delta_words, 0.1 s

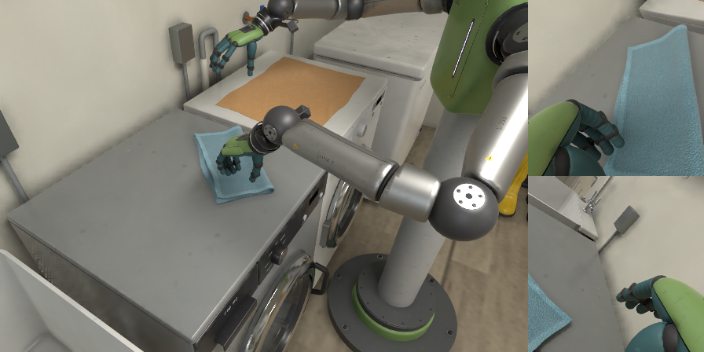R -82 455 1017, -30 94 -15, -78 -33 -53, 96, tips 15 -12 123, 21 106 124, 4 106 125, -13 107 122, -28 102 103. L -40 558 675, -5 100 4, 76 6 -65, 37, tips 15 -21 124, 21 -73 126, 4 -73 126, -13 -73 121, -28 -75 109. Camera 634, 1 65 76, 100 -1 0

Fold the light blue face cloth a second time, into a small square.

R right 21 up 8 away 20 tipaway 0t500500500i500500500m500500500r500500500 L right 7 down 10 away 1 cw 6 open 1t500500500i500500500m500499500l500500500
